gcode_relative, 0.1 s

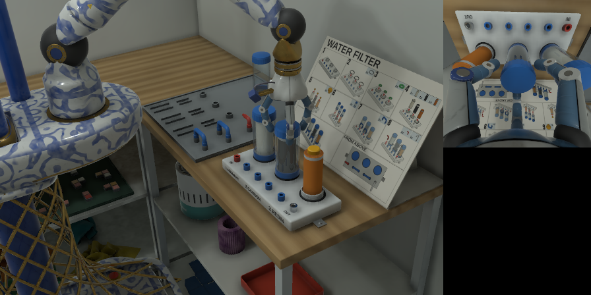R 463 -361 158, 0 0 -100, 45 89 0, 67, tips 0 -42 147, 36 21 147, -36 20 147. Base. Camera -135 -1278 782, 36 77 -52, 89 -45 -6

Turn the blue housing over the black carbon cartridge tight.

G91 G1 X-0.1 Y0.2 Z0.7 A0.1 B0.0 C0.3 S66.1
